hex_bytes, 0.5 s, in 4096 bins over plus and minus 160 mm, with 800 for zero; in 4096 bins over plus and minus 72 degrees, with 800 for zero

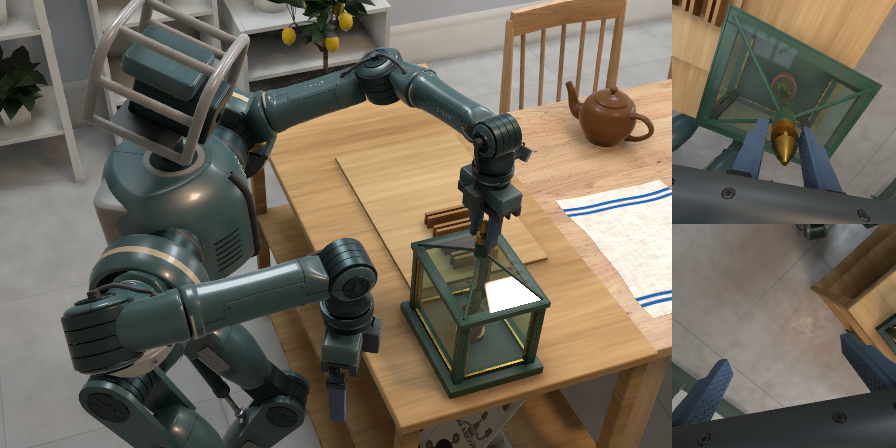R 14 987 811, 0 100 0, 19 0 98, 110. L 256 1049 1179, 0 100 0, 52 0 -85, 32. Base. Camera 1321, 0 66 75, 100 0 0

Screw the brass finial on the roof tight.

8008008008008008000008008037FF7FF8017F0FFF800800800
